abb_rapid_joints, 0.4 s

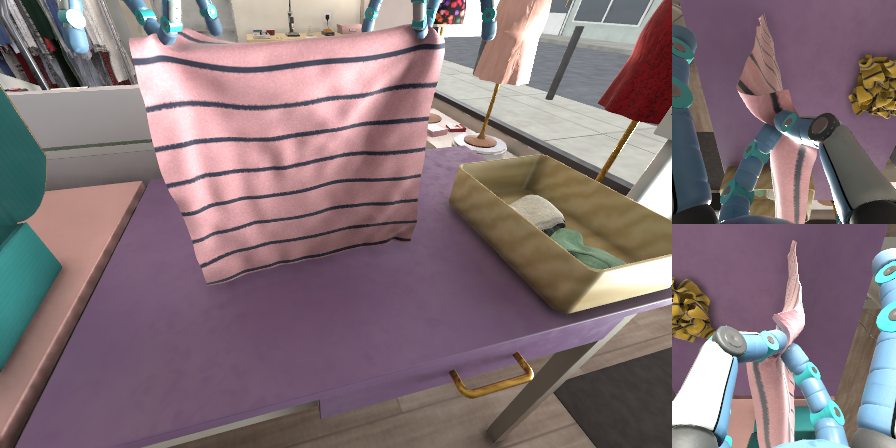R joints 93 50 -83 73 104 -87 -95, 552 -241 1166, -1 0 -100, -72 70 1, 0, tips 0 -6 120, 75 0 122, 0 6 120, -75 0 122. L joints 96 24 -77 57 98 -91 -82, 553 63 1168, 1 0 -100, 70 71 0, 0, tips 0 0 122, 75 0 122, 0 -12 121, -75 0 122. Torso joints 590. Base. Head -15 38. Camera 160 -22 1197, 76 -20 -62, -26 -97 0
T_ROB_R: MoveAbsJ [93.0,50.1,-83.5,73.2,103.6,-87.5,-94.7], vmax, fine, tool0;
T_ROB_R: g_MoveTo 0.0;
T_ROB_R: Set_thumb [0.0,-6.2,120.4];
T_ROB_R: Set_index [75.3,0.0,121.5];
T_ROB_R: Set_middle [0.0,6.2,119.8];
T_ROB_R: Set_ring [-75.3,0.0,121.7];
T_ROB_L: MoveAbsJ [96.2,24.1,-76.6,57.1,97.9,-91.3,-82.5], vmax, fine, tool0;
T_ROB_L: g_MoveTo 0.0;
T_ROB_L: Set_thumb [0.0,0.2,121.7];
T_ROB_L: Set_index [75.1,0.0,121.8];
T_ROB_L: Set_middle [0.0,-11.8,121.1];
T_ROB_L: Set_ring [-75.2,0.0,121.6];
Set_torso [590.1];
Set_base [0.0,0.0,0.0];
Set_head [-15.0,37.9];

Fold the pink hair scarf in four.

T_ROB_R: MoveAbsJ [93.0,44.7,-83.1,61.9,102.9,-88.9,-100.5], vmax, fine, tool0;
T_ROB_R: Set_thumb [0.0,11.4,107.5];
T_ROB_R: Set_index [75.9,0.0,121.7];
T_ROB_R: Set_middle [0.0,-18.6,98.9];
T_ROB_R: Set_ring [-75.9,0.0,121.1];
T_ROB_L: MoveAbsJ [97.1,18.0,-76.5,42.3,96.9,-92.2,-91.2], vmax, fine, tool0;
T_ROB_L: Set_thumb [0.0,-20.4,104.6];
T_ROB_L: Set_index [75.0,0.0,121.8];
T_ROB_L: Set_middle [0.0,18.1,98.4];
T_ROB_L: Set_ring [-74.9,0.0,121.7];
Set_base [-0.1,0.0,0.0];
